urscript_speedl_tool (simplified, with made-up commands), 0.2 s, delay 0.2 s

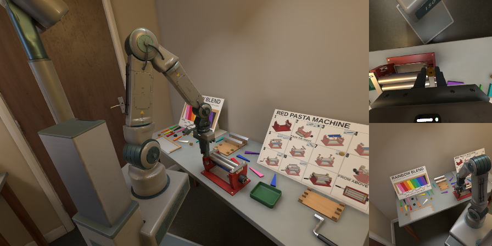R 43 465 714, -2 100 -1, -56 0 83, 23. Base. Camera 1371, -5 38 92, 99 13 0

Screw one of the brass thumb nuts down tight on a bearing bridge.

speedl(in_tool([0.003, -0.001, 0.001, -0.02, 0.01, 2.14]), a=5)
rq_move(255)
set_base([0.000, 0.000, 0.00])
